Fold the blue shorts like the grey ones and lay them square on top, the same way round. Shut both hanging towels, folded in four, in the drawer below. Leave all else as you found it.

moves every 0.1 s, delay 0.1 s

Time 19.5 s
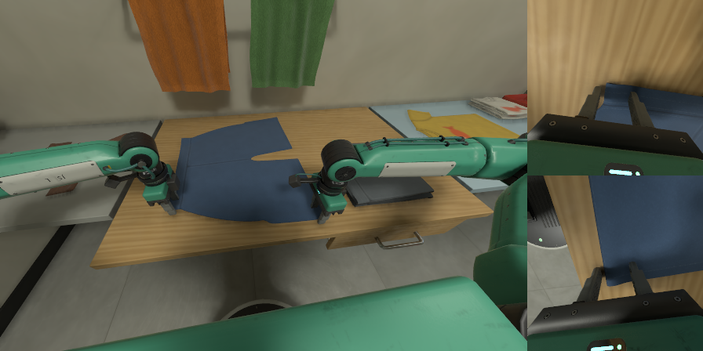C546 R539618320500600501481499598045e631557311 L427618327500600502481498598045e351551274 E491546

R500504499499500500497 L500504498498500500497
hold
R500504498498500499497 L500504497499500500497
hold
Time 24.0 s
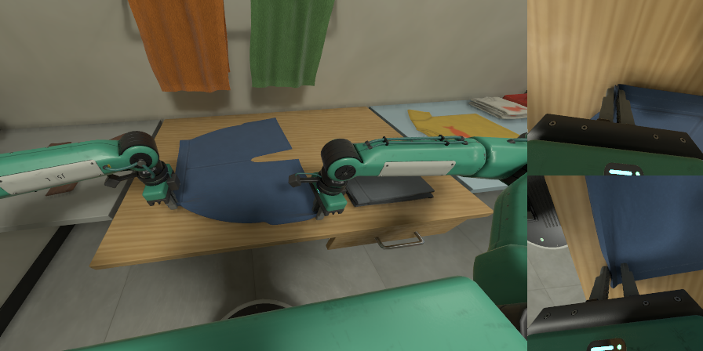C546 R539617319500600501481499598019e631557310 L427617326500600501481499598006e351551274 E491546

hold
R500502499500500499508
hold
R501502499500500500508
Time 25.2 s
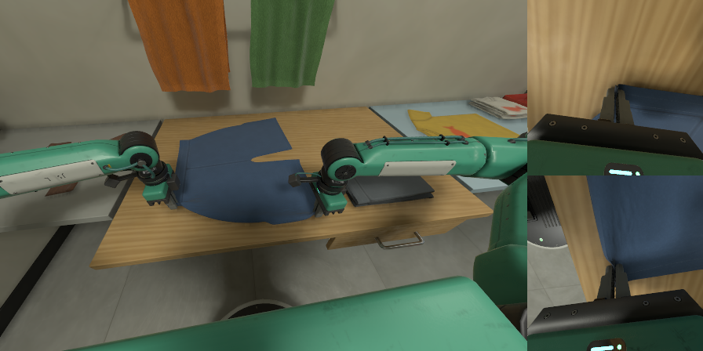C546 R538617320500600501481499598004e631556310 L427617326500600500481500598004e351551274 E491546

R501503498499501500497
hold
R501503498
R501501499 L499500499
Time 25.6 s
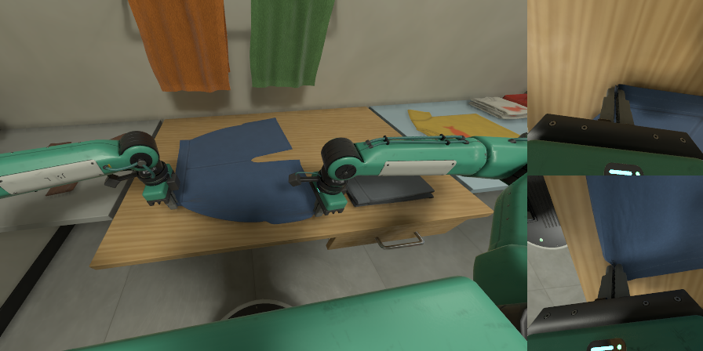C546 R539617320500600501481499598002e631556310 L427617326500600500481500598004e351551274 E491546

R500495501 L499496501
R499486504e497490502 L499491502500500500500
R498476509 L499486504
R497470513 L499484505
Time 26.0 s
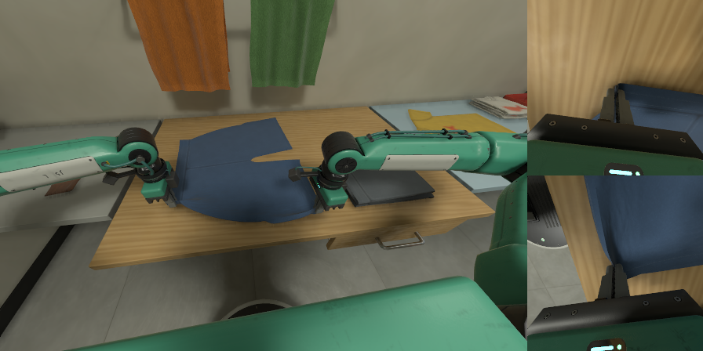C546 R538611322500600500482500598002e630553310 L427614327500600500481500598004e351550274 E491546

R497468516 L499485506
R496468518 L498487507
R496469519 L498489507
R496470519 L498489506
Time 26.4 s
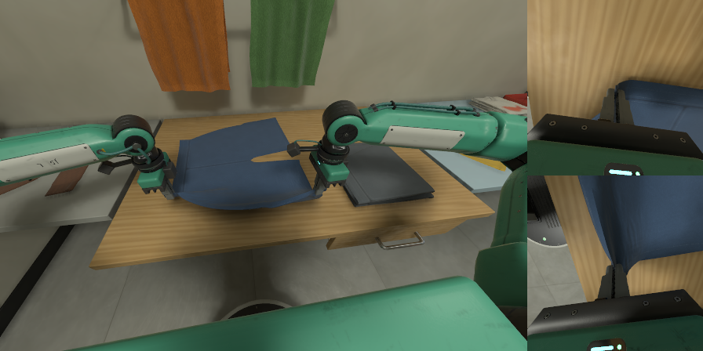C546 R536597330500600500481500598002e628547312 L426608331500600500481500598004e352548275 E491546

R496470519 L498489506
R496471520e489486507 L498488507
R496472521e488485507 L498488508
R496473521 L498488508
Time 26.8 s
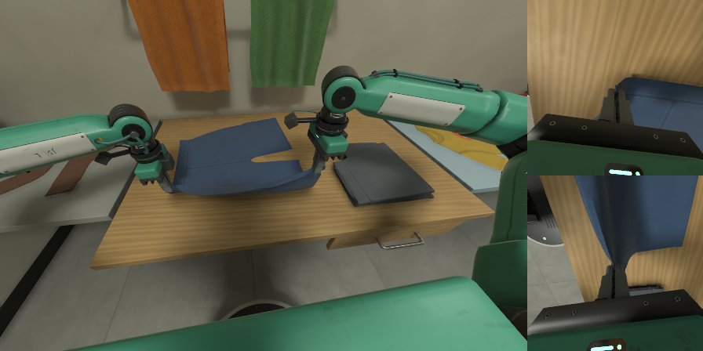C546 R534585339500600500481500598002e624542315 L425604334500600500481500598004e353546275 E491546

R496474521 L498487507
R496474522 L498486507
R495474523 L498486508e504493504
R494474524 L498486508e504493504
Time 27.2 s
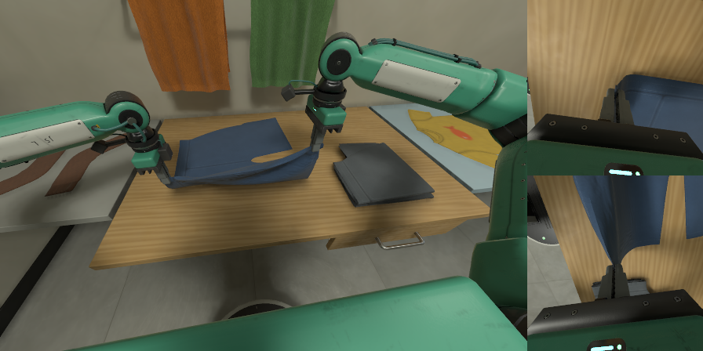C546 R532573349500600499481500598002e618537318 L424598338500600500481500598004e354544277 E491546

R495475524 L498486509e505493505
R495476525 L498486509
R495476526 L498485509
R495477524 L498486508
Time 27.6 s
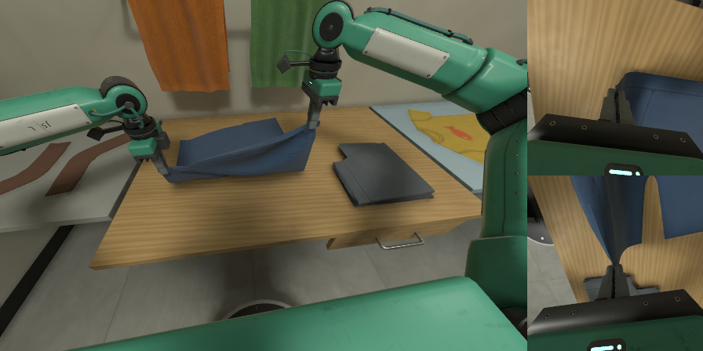C546 R530563360500600499481501598002e611533322 L423592342500600500481500598004e355541278 E491546

R495482519e485488505 L498489506
R497488513e489487502 L499492504
R499494506e494492501
hold
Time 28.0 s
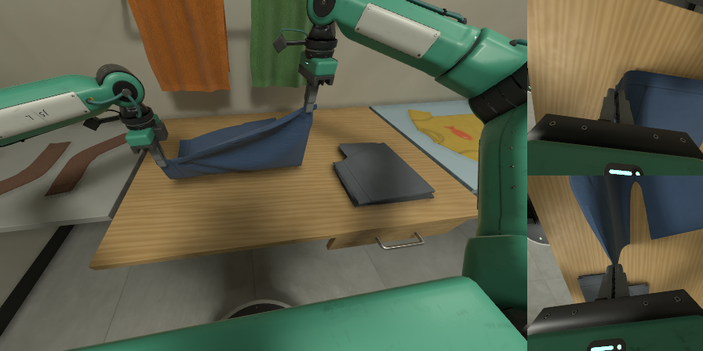C546 R528557367500600500481500598002e607528323 L423589344500600500481500598004e357539279 E491546

hold
L500499499
hold
R501499498
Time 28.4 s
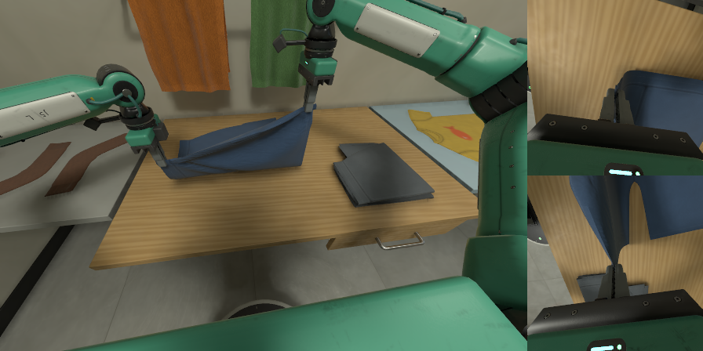C546 R528557367500600500481500598002e607528323 L423589344500600500481500598004e356539279 E491546

L500498498
R501499499
hold
hold
R501499498 L500499498
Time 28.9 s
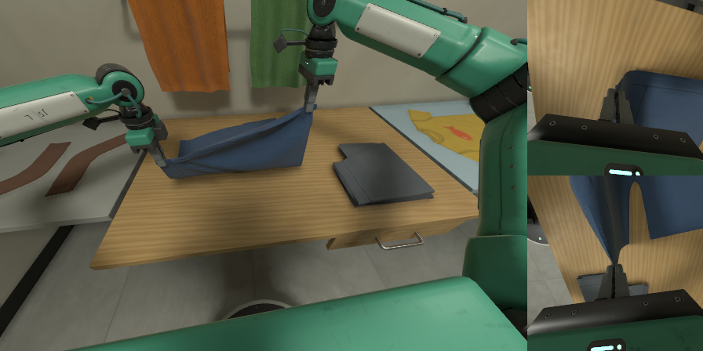C546 R529557367500600500481500598002e607528323 L423588344500600500481500598004e356539279 E491546

R502500491 L501499494
R503500483 L502499488
R504500475 L503499481
R505500468 L504499476
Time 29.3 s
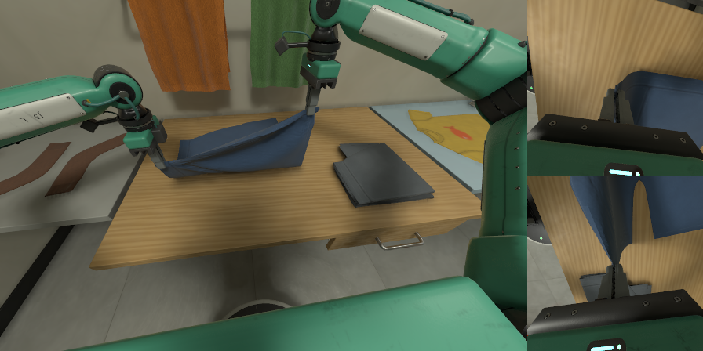C546 R530558360500600500481500598002e610529321 L424589339500600501481499598004e355539276 E491546

R505500465e514499490 L504499474
R506500465 L504499473
R506501465 L504499473
R506501465 L504500474
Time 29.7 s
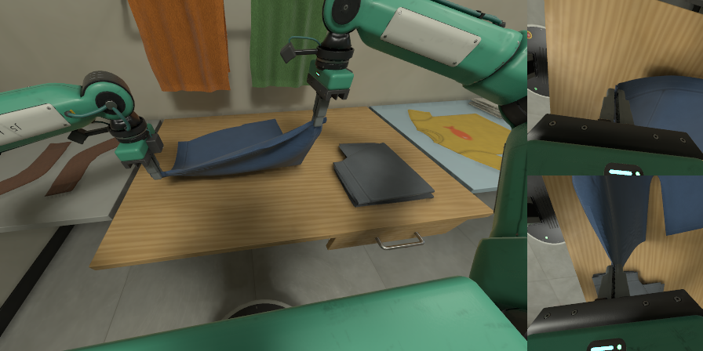C546 R532559345500600500481500598002e617529316 L425589328500600501481499598004e352540272 E491546

R506501465 L504500474e496497491
R505501465 L504499474
R505501465e510497490 L505499474
R506501465 L504500474
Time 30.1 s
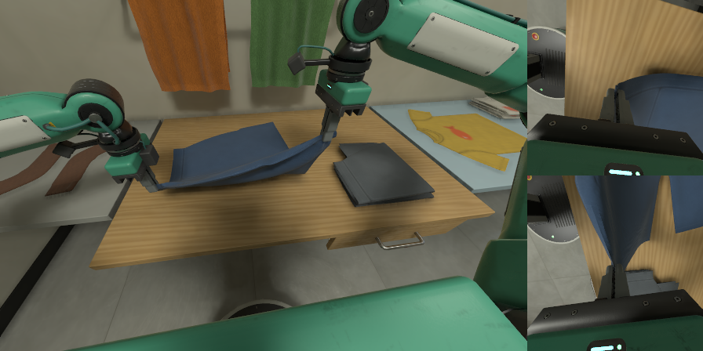C546 R534560330500600501481499598002e622528312 L427589317500600501481499598004e349539267 E491546

R506501465 L504499474
R506501466 L504499474
R505500465 L504499474
R505500466 L504499475
